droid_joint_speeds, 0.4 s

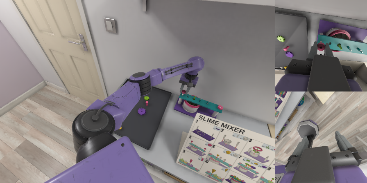R joints 170 -19 -34 129 44 -65 -31, 348 -376 305, 0 0 -100, 0 -100 0, 94. L joints 73 36 116 48 -73 -112 74, 646 373 139, -1 0 -100, 48 -88 0, 26. Torso joints 755. Base. Head 58 46. Camera 93 69 712, 37 59 -72, 85 -53 0

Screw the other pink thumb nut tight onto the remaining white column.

[0.00, 0.00, 0.00, 0.00, 0.00, 0.00, 0.00, 0.00, -0.07, -0.05, 0.08, -0.07, -0.10, 0.03, -0.96, 0.85, -0.001, 0.000, 0.000, 0.000, 0.00, 0.00]
